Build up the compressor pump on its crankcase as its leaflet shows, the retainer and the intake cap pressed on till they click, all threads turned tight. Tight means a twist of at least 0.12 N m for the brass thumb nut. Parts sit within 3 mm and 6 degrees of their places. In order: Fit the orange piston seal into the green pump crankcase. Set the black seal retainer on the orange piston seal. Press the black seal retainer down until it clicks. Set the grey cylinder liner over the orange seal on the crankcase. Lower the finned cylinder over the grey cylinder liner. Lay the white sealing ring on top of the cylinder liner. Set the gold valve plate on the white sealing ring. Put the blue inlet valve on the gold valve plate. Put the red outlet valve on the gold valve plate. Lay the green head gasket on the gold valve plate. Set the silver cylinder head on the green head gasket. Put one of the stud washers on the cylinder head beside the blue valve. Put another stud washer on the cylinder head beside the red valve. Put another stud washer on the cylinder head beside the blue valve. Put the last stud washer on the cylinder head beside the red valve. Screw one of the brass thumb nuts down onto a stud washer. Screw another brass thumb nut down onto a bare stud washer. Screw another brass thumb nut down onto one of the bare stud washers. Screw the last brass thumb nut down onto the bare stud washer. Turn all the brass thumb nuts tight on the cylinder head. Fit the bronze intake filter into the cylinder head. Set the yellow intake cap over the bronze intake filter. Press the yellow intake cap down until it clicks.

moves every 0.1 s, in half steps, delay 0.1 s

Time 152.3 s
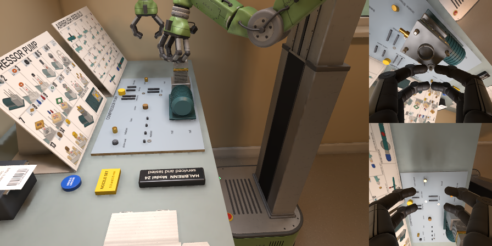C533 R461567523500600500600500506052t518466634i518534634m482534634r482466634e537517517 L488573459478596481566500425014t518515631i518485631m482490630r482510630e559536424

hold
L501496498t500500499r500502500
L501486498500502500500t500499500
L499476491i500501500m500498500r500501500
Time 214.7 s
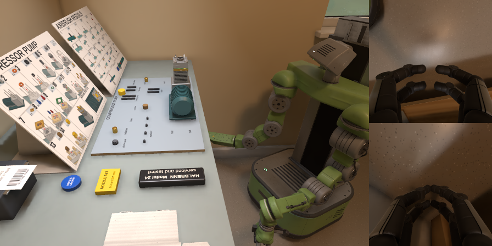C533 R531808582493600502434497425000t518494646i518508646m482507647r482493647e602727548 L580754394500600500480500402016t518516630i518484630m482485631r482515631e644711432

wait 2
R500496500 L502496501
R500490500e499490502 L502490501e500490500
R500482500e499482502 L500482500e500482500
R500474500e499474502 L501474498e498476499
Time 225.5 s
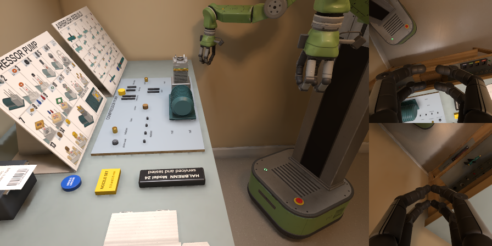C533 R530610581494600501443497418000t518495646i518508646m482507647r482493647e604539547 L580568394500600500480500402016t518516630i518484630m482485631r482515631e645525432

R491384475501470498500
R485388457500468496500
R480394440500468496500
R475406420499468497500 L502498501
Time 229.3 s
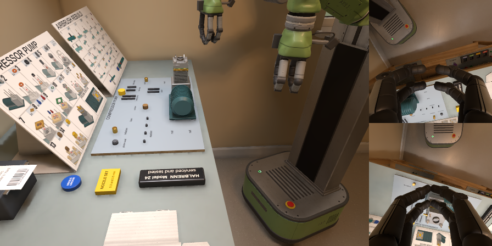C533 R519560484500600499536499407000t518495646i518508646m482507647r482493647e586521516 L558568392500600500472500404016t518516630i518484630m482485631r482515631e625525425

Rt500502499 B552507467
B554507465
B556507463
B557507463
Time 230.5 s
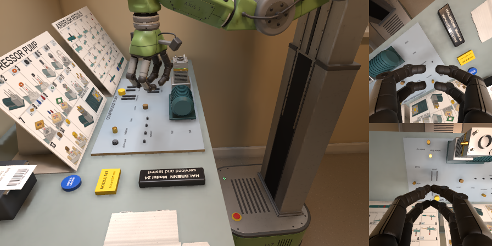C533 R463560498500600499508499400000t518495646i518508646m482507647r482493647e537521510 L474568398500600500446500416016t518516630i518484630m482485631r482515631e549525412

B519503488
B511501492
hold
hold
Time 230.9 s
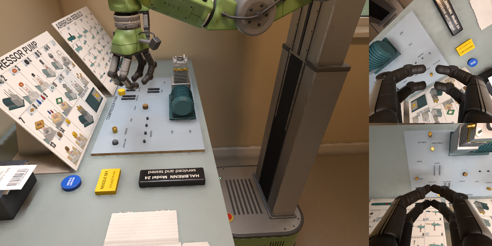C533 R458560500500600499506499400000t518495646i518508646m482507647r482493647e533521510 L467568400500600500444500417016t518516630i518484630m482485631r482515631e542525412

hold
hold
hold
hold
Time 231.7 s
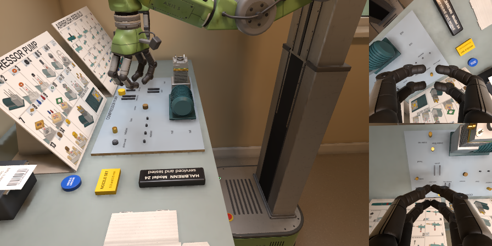C533 R459560500500600499506499400000t518495646i518508646m482507647r482493647e532521510 L467568400500600500444500417016t518516630i518484630m482485631r482515631e542525411

hold
Ri500496498
R500500500t500502499
R502508494502494501500
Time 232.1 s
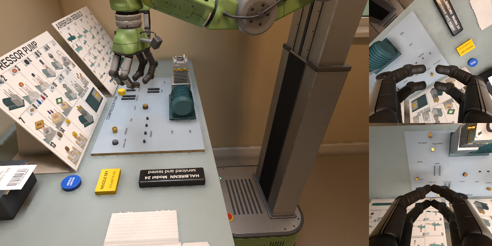C533 R459560500500600499506499400000t518495646i518508646m482507647r482493647e532521510 L467568400500600500444500417016t518516630i518484630m482485631r482515631e542525411

R506520485505484504500
R510542470510470508500
R512562455515456511500
R512578444519446512500
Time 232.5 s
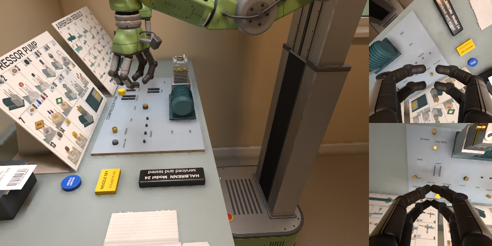C533 R460569495495600505525507403000t518495646i518508646m482507647r482493647e536527508 L467568400500600500444500417016t518516630i518484630m482485631r482515631e542525411

R513584438521440511500
R515588439524438510500
R515588439527438509500
R515588439527440507500
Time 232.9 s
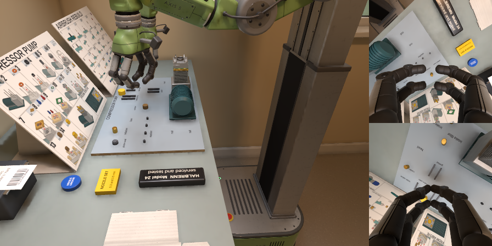C533 R462587482483597518562525426000t518495646i518508646m482507647r482493647e542534504 L467568400500600500444500417016t518516630i518484630m482485631r482515631e542525411

R515588439528442505500
R512586451524454504500
R507582466516468502500
R504564484508482501500
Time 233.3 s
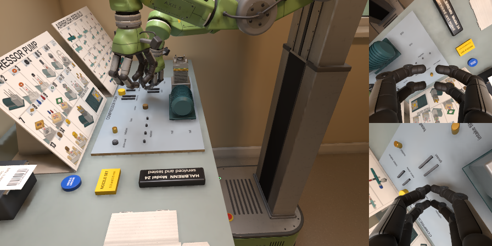C533 R464605472473592528582537456000t518495646i518508646m482507647r482493647e543538499 L467568400500600500444500417016t518516630i518484630m482485631r482515631e542525411

R503544497
R501524503
R501512503i500497499
R502506501
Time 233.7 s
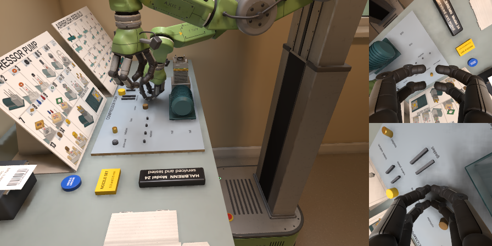C533 R464611472472592528583538458000t518495646i518508646m482507647r482493647e543539499 L467568400500600500444500417016t518516630i518484630m482485631r482515631e542525411

R502506501
R502504501
hold
hold
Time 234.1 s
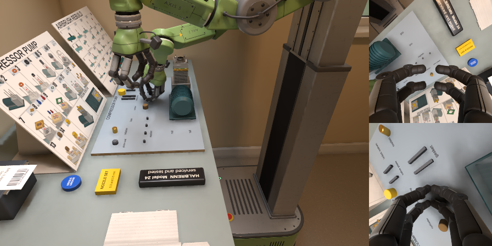C533 R464612472472592528583538458000t518495646i518508646m482507647r482493647e543540499 L467568400500600500444500417016t518516630i518484630m482485631r482515631e542525411

hold
Rt500498499i500500499m500498498r500503498
Rt500490500i500508500m500506499r500494499
Rt500485500i500513500m500513499r500487499
Rt500487501i500513501m500514500r500486500
Ri500508501m500513501
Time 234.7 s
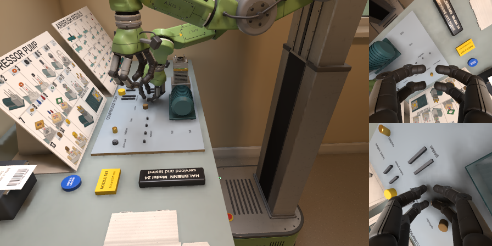C533 R464612472472592528583538458021t518481646i518518646m482514645r482483646e543540499 L467568400500600500444500417016t518516630i518484630m482485631r482515631e542525411

Rm500511501r500496500
Rm500511502r500499500
R504500502m500511502
Rm500511503
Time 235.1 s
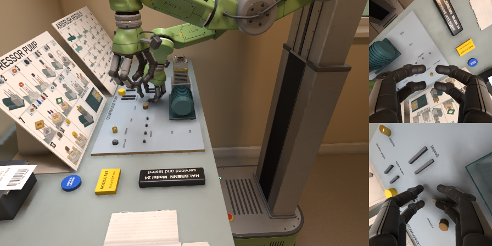C533 R464612472472592528583538458026t518479647i518521647m482519645r482479647e543539499 L467568400500600500444500417016t518516630i518484630m482485631r482515631e542525411

R504500502
R504500502m500510503
R504498502m500510503
Rm500510503
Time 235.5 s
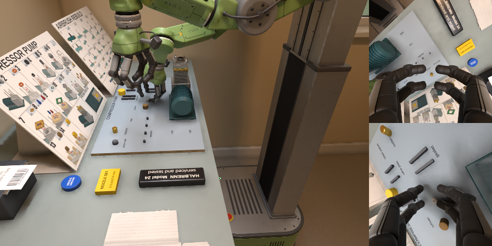C533 R464611472472592528583538458026t518479647i518521647m482521646r482479647e543539499 L467568400500600500444500417016t518516630i518484630m482485631r482515631e542525411

R504500502m500509503
R504498502
Rm500508503
hold
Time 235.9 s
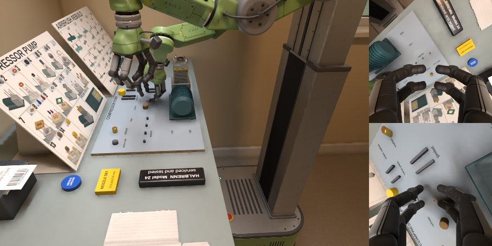C533 R464611472472592528583538458026t518479647i518521647m482523647r482479647e543539499 L467568400500600500444500417016t518516630i518484630m482485631r482515631e542525411

Rm500506502
hold
Rm500505502
R504500502m500505501 L501500503
R503488503 L501504513500508500500
R501472507501498498500m500504501 L501512529501520498500
R497446527495496496500m500499500 L502526557503542497500
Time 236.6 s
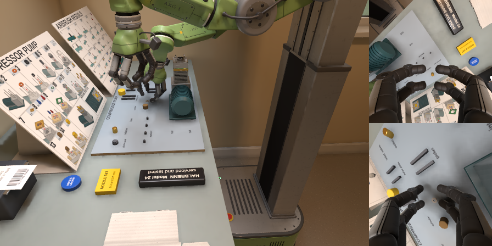C533 R464608472473592528583537459026t518479647i518521647m482527648r482479647e544539499 L467570403500600500439500421016t518516630i518484630m482485631r482515631e542525412

R497430553493496491500m500495499 L500538584506560496500
R497422581488498486500m500495498 L500548604508574497500
R494424597486500486500 L499552612510582496500
R493426605485502485500m500498499 L500554615512584496500
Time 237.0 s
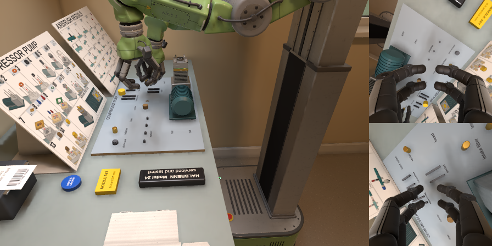C533 R463593486480596519587527458026t518479647i518521647m482522647r482479647e547537506 L467579423505600504408506460016t518516630i518484630m482485631r482515631e540527417

R493426605485502483500 L500556615513584499500
R493424605485500483500 L498556614514582502500
R493424605485500483500e466454525 L498554614517584501500e486508518
R494430599485500483500e476470516 L499554612516584502500e467498538
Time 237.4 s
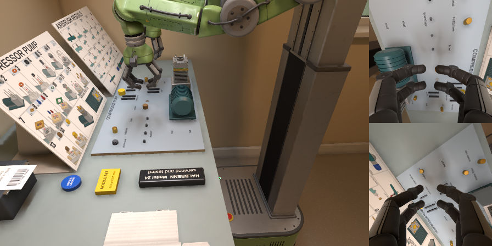C533 R462578508491599508589512455026t518479647i518521647m482521647r482479647e543530512 L466591447510599509402508520016t518516630i518484630m482485631r482515631e535529424

R493436590487500484500 L499554612518582503500
R496452568490500487500e462452523 L498560603518574503500e479500524
R497466544495500491500 L497560585516562504500e463500537
R502484520 L500554552509538504500e471500527
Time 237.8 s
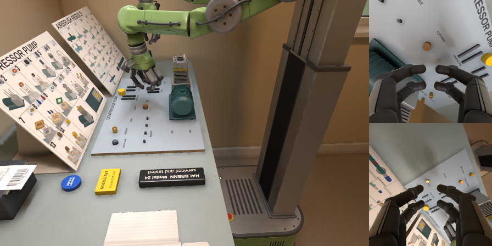C533 R460568523499600500589501455026t518479647i518521647m482521647r482479647e536522516 L466603468515598513427502568016t518516630i518484630m482485631r482515631e527528432

L502540520506516502500e484500513
L504522502
R503498497500500500500 L502506496
hold
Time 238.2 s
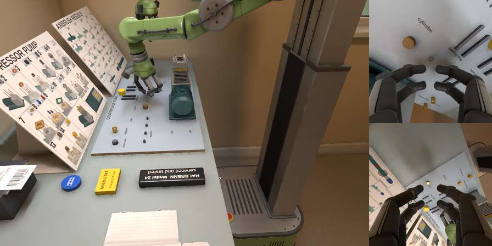C533 R461567523500600500589500455026t518479647i518521647m482521647r482479647e536522517 L466609471515598514432500573016t518516630i518484630m482485631r482515631e525528434

hold
hold
R501498498
hold
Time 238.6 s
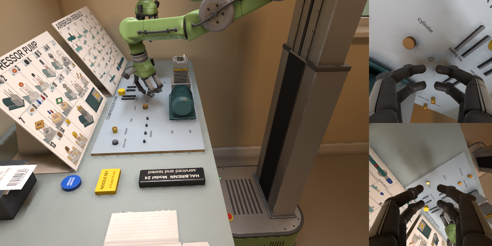C533 R460567524500600500589500455026t518479647i518521647m482521647r482479647e536522517 L466609471515598514431500573016t518516630i518484630m482485631r482515631e525528434

hold
hold
R503498499
R503498499
R503498497 L502500496
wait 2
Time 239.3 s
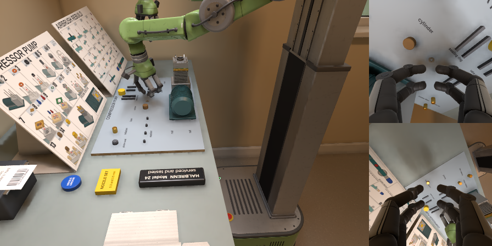C533 R461567523500600500589500455026t518479647i518521647m482521647r482479647e536522517 L466609471515598514431500573016t518516630i518484630m482485631r482515631e525528434

hold
L503502499
L503508499
L500518500
L500524500
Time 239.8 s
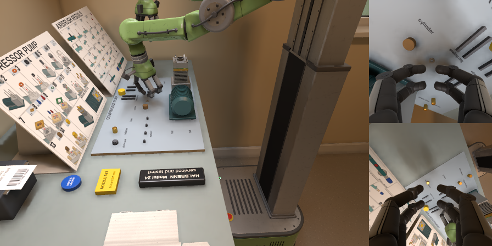C533 R461567523500600500589500455026t518479647i518521647m482521647r482479647e536522517 L466611471515598514432500573016t518516630i518484630m482485631r482515631e525528434

L500524500
L503520499
L503514499
L503510499
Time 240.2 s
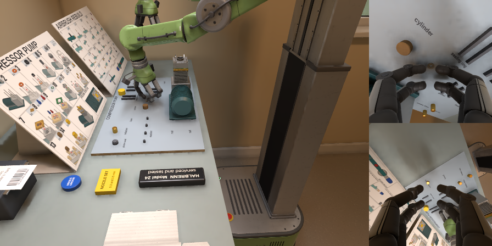C533 R461567523500600500589500455026t518479647i518521647m482521647r482479647e536522517 L465616471515598514432500573016t518516630i518484630m482485631r482515631e523528435

hold
hold
hold
Lt500495501i500504501m500505500r500495500
hold
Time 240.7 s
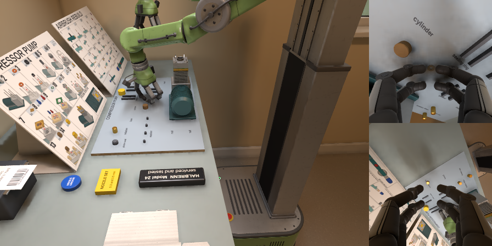C533 R461567523500600500589500455026t518479647i518521647m482521647r482479647e536522517 L465617471515598514431500573016t518516630i518484630m482485631r482515631e523528435

Li500505500m500505500r500495500
Lt500496500i500505500m500505500r500495500
Lt500501500i500501500m500505500r500495500
Lm500505500r500495500
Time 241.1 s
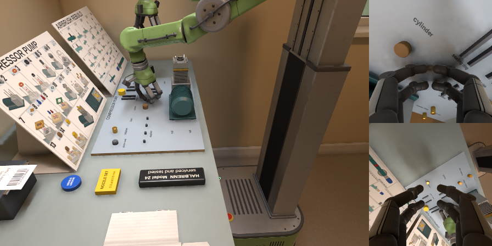C533 R461567523500600500589500455026t518479647i518521647m482521647r482479647e536522517 L465616471515598514431500573008t518511631i518487631m482491631r482509631e523528435

Lt500499499i500503498m500501499r500499499
Lt500496498i500506497m500503497r500497497
Lm500504496r500496497
Li500507497
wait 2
L503488499
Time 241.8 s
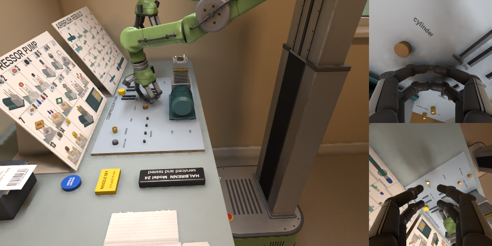C533 R461567523500600500589500455026t518479647i518521647m482521647r482479647e536522517 L465617471515598514431500573008t518512631i518488631m482494629r482506629e523528435

L503470499
L506438500502502501500
L513412501
L519392501
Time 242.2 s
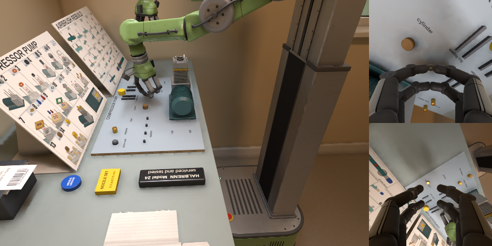C533 R460567523500600500589500455026t518479647i518521647m482521647r482479647e536522517 L466605471514598515432499573008t518512631i518488631m482494629r482506629e527528433

L523382503
L524380504499502497500
L528382505
L544388509499502497500
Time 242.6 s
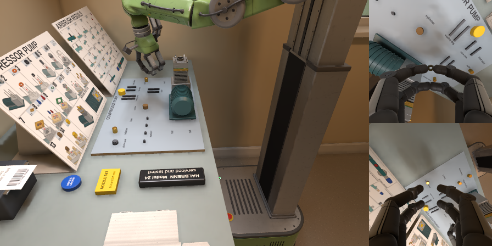C533 R461567523500600500589500455026t518479647i518521647m482521647r482479647e536522517 L471581472514598514432499574008t518512631i518488631m482494629r482506629e533523432

L564402513499502497500
L590430518499504497500
L608458521
L612482523
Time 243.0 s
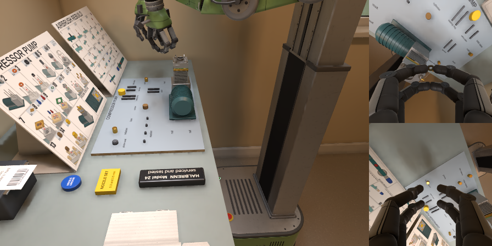C533 R461567523500600500589500455026t518479647i518521647m482521647r482479647e536522517 L487566476514598514434499575008t518512631i518488631m482494629r482506629e544520430

L602494521
L574500514
L546500508501502498500
L523500503
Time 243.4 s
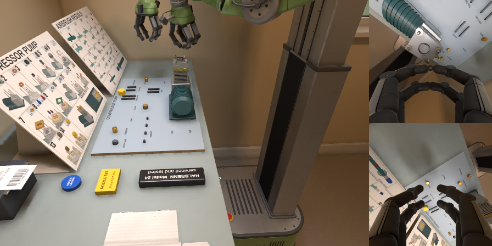C533 R461567523500600500589500455026t518479647i518521647m482521647r482479647e536522517 L503565479515598514434499575008t518512631i518488631m482494629r482506629e554522426

hold
L504500500
hold
hold
hold
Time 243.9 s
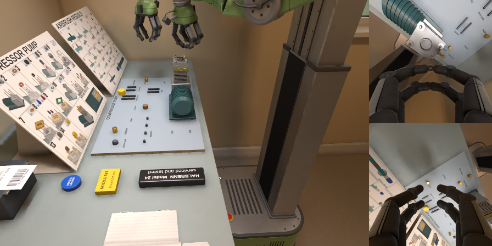C533 R461567523500600500589500455026t518479647i518521647m482521647r482479647e536522517 L504565479515598514434500576008t518512631i518488631m482494629r482506629e555522426

hold
L497512497
L494524493502498501500
L496530494
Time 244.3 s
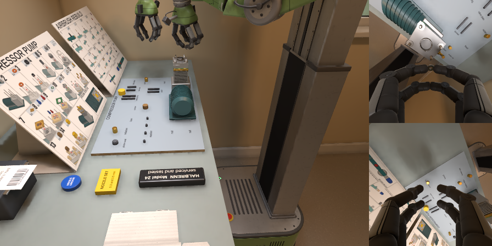C533 R461567523500600500589500455026t518479647i518521647m482521647r482479647e536522517 L504567479516598514434500575008t518512631i518488631m482494629r482506629e555524426

L501530498502500501500
L503526499
L503522499
L503514499
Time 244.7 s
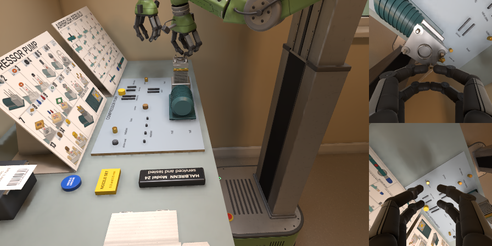C533 R461567523500600500589500455026t518479647i518521647m482521647r482479647e536522517 L503573479515598515434499575008t518512631i518488631m482494629r482506629e555527426

hold
hold
Lt500498499i500503499m500502499r500498499
L501500498t500499500i500501500m500501500r500499500
Lt500501500i500499500m500499500r500501500
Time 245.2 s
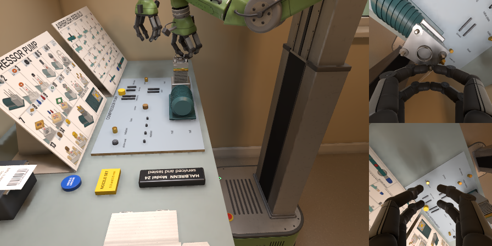C533 R461567523500600500589500455026t518479647i518521647m482521647r482479647e536522517 L503574479515598515434499575008t518512631i518488631m482493630r482506630e555527426

Lt500502500i500498500m500498500r500502500
Lt500503500i500497500m500497500r500503500
Lt500504501i500496501m500497500r500503500
Lt500505501i500494501m500497500r500504500
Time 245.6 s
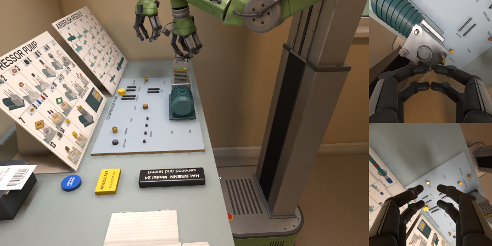C533 R461567523500600500589500455026t518479647i518521647m482521647r482479647e536522517 L503574479515598515434499575012t518514631i518486631m482491630r482509630e555527426

Lt500505501
Lt500505500i500495500
L503494499i500495500m500495500r500505500
L503480497t500499499
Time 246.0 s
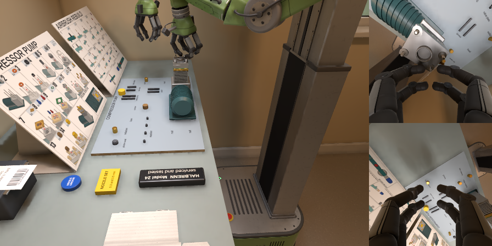C533 R461567523500600500589500455026t518479647i518521647m482521647r482479647e536522517 L503573479515598515434499575022t518520631i518481631m482488630r482512630e555527426

L492468488500492500500i500499501m500495501r500504501
L468464467496476500500i500503500
L443470444492458499500r500502501
L425486426489444500500t500499500e472486495
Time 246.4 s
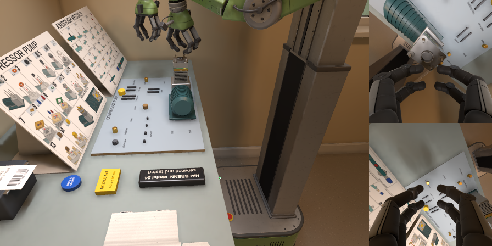C533 R461567523500600500589500455026t518479647i518521647m482521647r482479647e536522517 L497567473513598514423501564020t518518630i518481631m482483631r482516630e553524425

L415504417489436500500r500501500e469496491
L413520416490434502500i500501500
L417534418490434502500
L421544420492434503500
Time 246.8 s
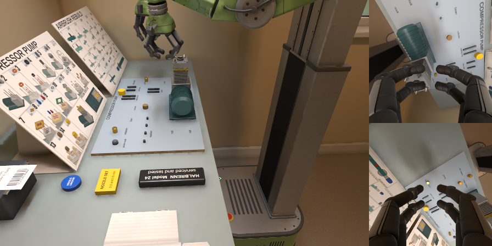C533 R461567523500600500589500455026t518479647i518521647m482521647r482479647e536522517 L479571455507599512403504522018t518517630i518483631m482483631r482517631e546525423

L422554422494434504500
L422558422494434504500
L421558424496434505500
L421558424496434505500
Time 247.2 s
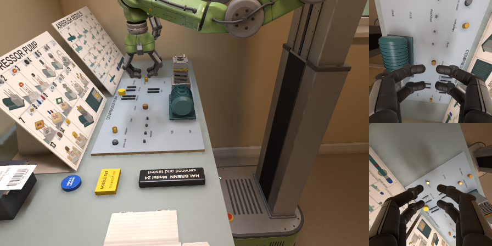C533 R461567523500600500589500455026t518479647i518521647m482521647r482479647e536522517 L462582439501599510403503475018t518517630i518483631m482483631r482517631e537530421

L423558425498434506500
L423558425500434506500
L426558428500436506500
L435562436500444506500
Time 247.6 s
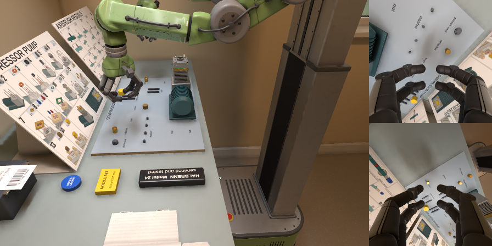C533 R461567523500600500589500455026t518479647i518521647m482521647r482479647e536522517 L446595423494599508425501434018t518517630i518483631m482483631r482517631e527531416

L451560451500458506500
L473550476500476504500
L492534492
L502518501
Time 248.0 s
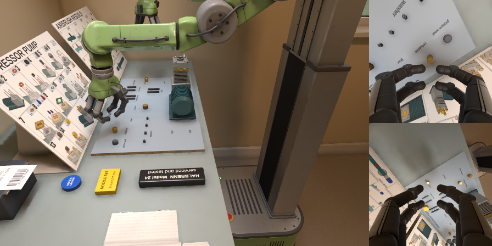C533 R460567523500600500589500455026t518479647i518521647m482521647r482479647e536522517 L439605416491599507440500420018t518517630i518483631m482483631r482517631e521531414

hold
hold
hold
L502498501
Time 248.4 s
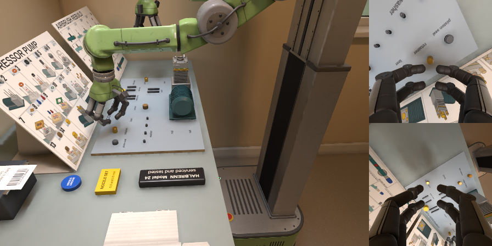C533 R461567523500600500589500455026t518479647i518521647m482521647r482479647e536522517 L439606417490599507440500420018t518517630i518483631m482483631r482517631e521531414

hold
hold
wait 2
L502504501
L502510501
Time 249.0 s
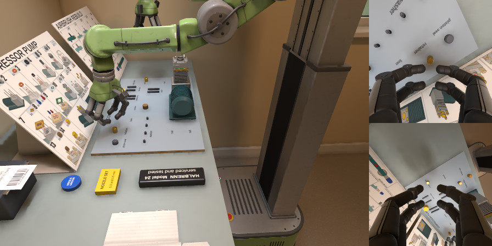C533 R461567523500600500589500455026t518479647i518521647m482521647r482479647e536522517 L439606417490599507440500420018t518517630i518483631m482483631r482517631e521531414

L502516501
L501522503
L504526502
L502522501
